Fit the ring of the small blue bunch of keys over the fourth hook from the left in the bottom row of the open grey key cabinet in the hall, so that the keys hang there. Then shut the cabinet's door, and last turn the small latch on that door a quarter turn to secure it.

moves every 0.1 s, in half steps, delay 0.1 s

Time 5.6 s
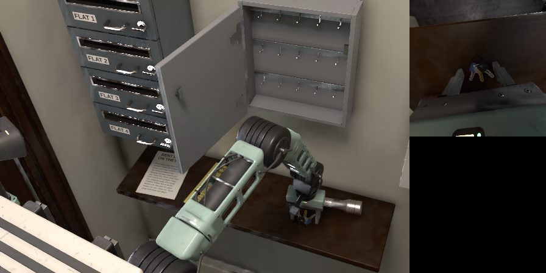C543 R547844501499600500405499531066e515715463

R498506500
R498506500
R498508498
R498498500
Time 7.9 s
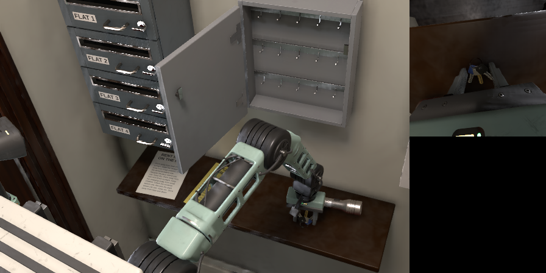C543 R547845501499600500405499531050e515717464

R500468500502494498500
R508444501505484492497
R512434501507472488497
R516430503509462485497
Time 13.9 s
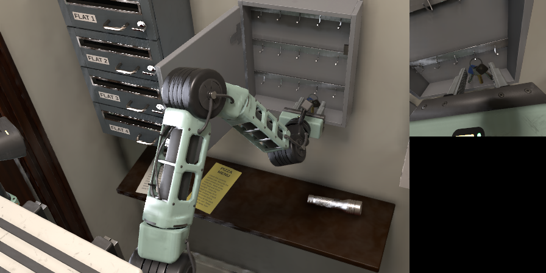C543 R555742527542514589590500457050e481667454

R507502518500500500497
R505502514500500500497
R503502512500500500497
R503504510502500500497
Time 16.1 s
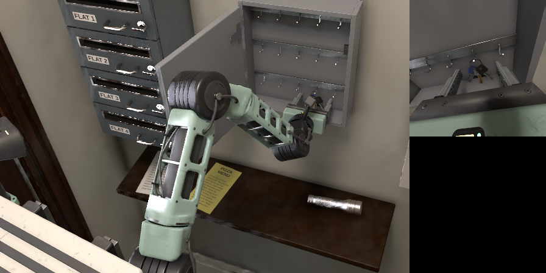C543 R558746534542514589590501457076e483672459

hold
hold
hold
hold
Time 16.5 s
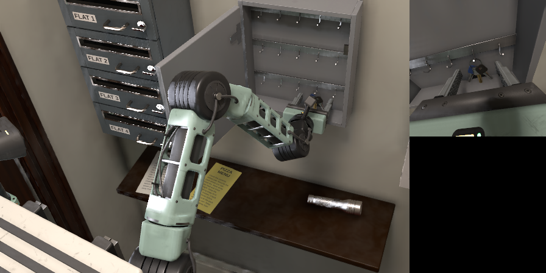C543 R558746534542514589590501457076e483672459

hold
R489496477502502500460e501488488
R479490457504504500460
R472476436510510505460
R469464424517516509500
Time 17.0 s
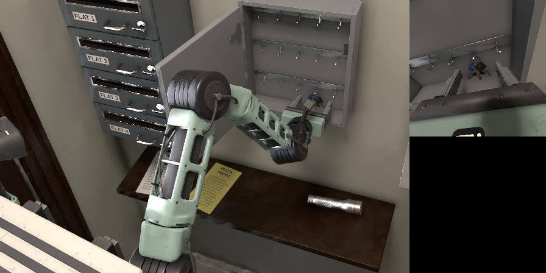C543 R556745529544513589590501456076e482669457

R468450412525526516466
R468438410533534520500
R469434416537538522500
R471436424537538522500
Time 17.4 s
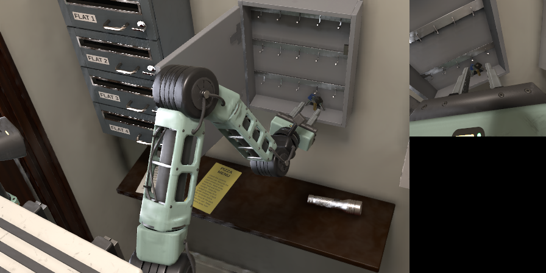C543 R549734510560503580577522441024e474657445

R472438432537538522500
R470440434537538522500
R466442436537538522500
R464442438537538522500
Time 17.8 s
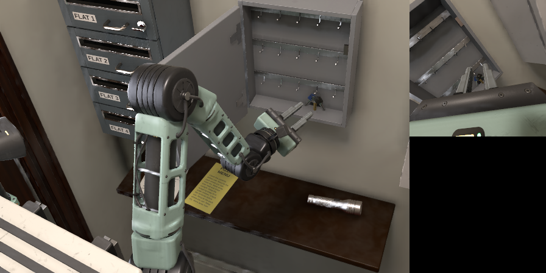C543 R544722496580496560554550432024e465648432

R458444439539538523500
R452446439537538522500
R440450438536536524500
R426452439536534524500
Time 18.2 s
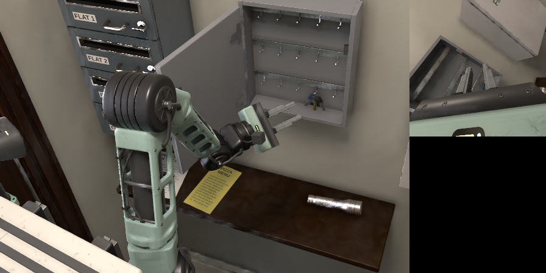C543 R535711483593498536526574438024e458641416

R410458440533530522500
R396466443529524520500
R381476448523518518500
R375484458519512515500
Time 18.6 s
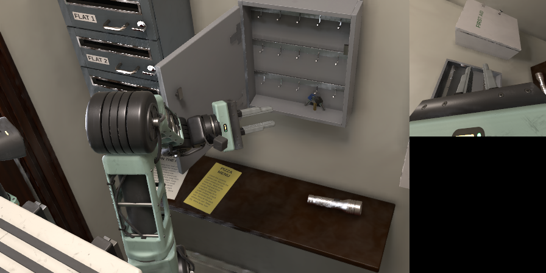C543 R516703471598507518503588453024e455638399

R372494470513504511500
R369500477510500507500
R368506489506496504500
R368510501502490502500
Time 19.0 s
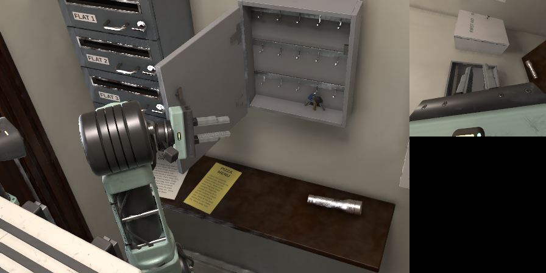C543 R493702465598512517496592460024e454638395

R367516515500486500500
R374518530498484496500
R388518551496480494500
R409516570494478494500
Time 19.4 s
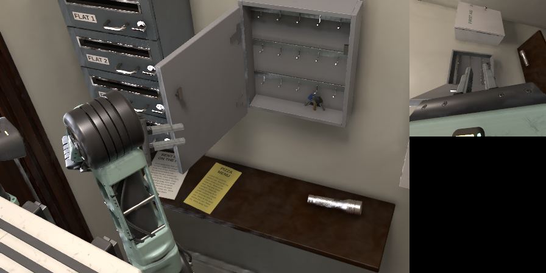C543 R464706468596511527500592460024e444640407

R438512592495480492500
R465508608495480492500
R499504608497480490500
R522498596497482490500
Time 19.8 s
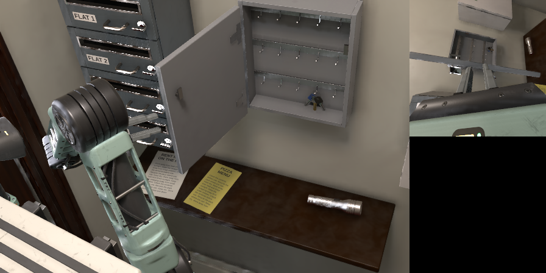C543 R453708487592508540511590457024e438644419

R536496564496488494500
R536496534498492496500
R531496512
R522498499
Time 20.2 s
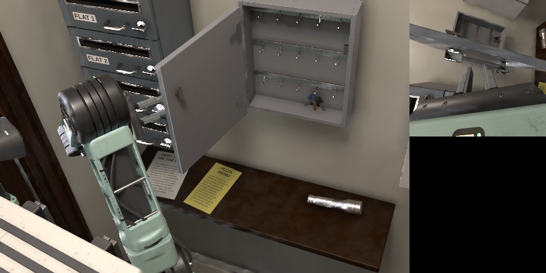C543 R460708499589504546518588456024e440644422

R510498497500498500500
hold
hold
hold
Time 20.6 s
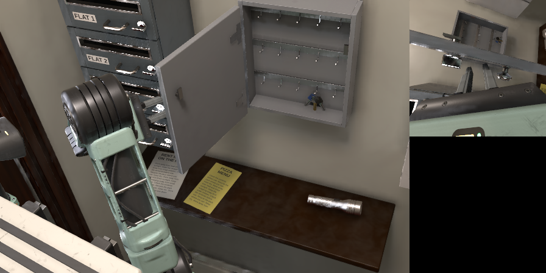C543 R462708499588504547519588456024e441644421

hold
R514498493500502498500
R533498486498502496500
R553498479496504494500
R572496475497504492500
R592496474495506488500
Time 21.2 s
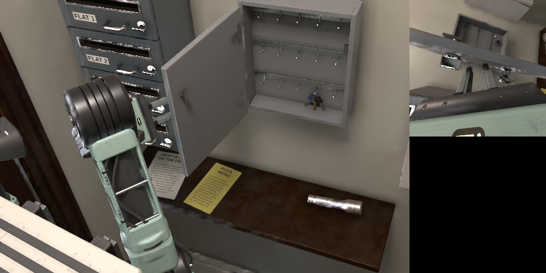C543 R470708496589502545521587455024e444642418

R606494475493504486500
R613494483491502483500
R615492490489500483500
R612492499487498483500
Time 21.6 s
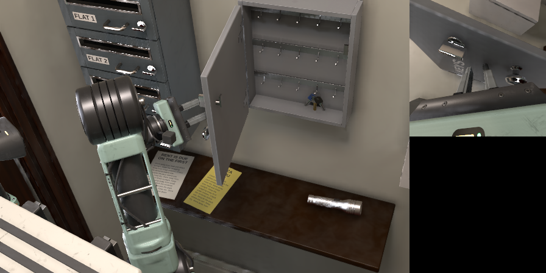C543 R493707492590495543529581450024e450641416

R614490507485494481500
R613490519483492481500
R608492527481488481500
R602490537479484481500
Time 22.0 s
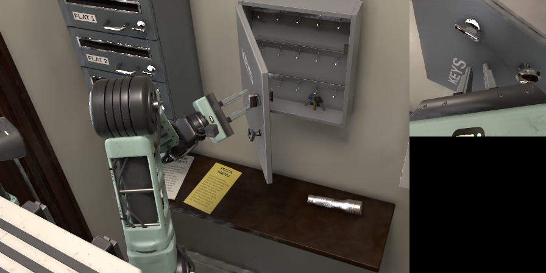C543 R514705494588489547539572443024e455642418

R601490545477482480500
R589490550479480483500
R575492549479480485500
R561492546481480485500
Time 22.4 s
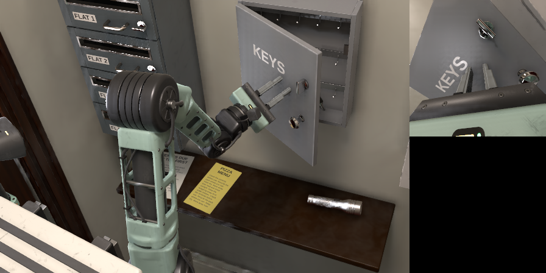C543 R534704503580486559555557439024e462644424

R547492541483482487500
R538492537485484491500
R530492532486486493500
R524494528488488493500
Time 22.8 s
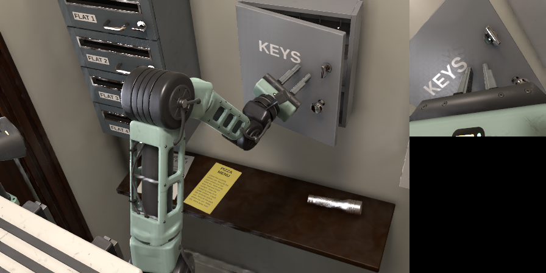C543 R547702512570488571568543441024e469646428

R518496525490490493500
R519496523490490493500
R519496521490490493500
R511496515494492496500
